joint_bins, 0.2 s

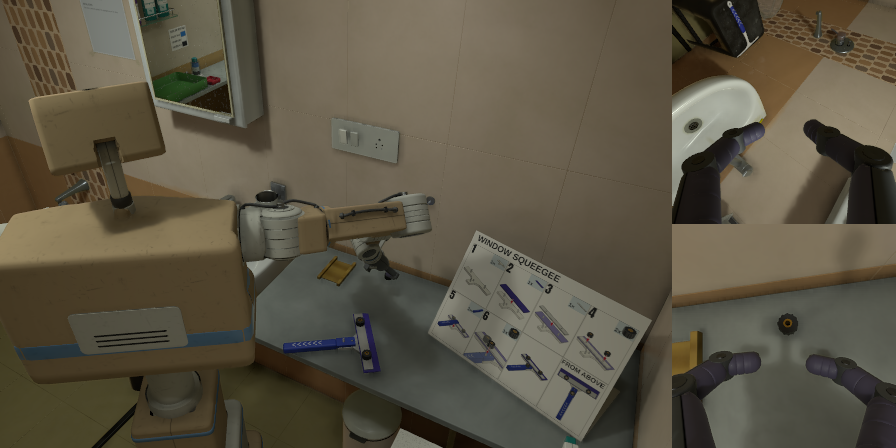R joints 71 76 -112 98 -26 -36 -125, 388 -566 57, 46 -32 -83, -68 -72 -10, 36, tips 0 -27 130, 0 26 130. L joints 19 46 -37 140 8 -86 -104, 452 286 271, 86 9 -51, 42 46 78, 35, tips 0 26 146, 0 -25 146. Torso joints 605. Base. Camera -799 -300 1076, 82 -9 -57, -11 -99 -1

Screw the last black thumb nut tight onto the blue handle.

118 114 121 99 161 131 95 73 128 128 128 128 128 128 128 128 128 128 128 128 128 71 128 128 128 128 128 128 128 128 128 128
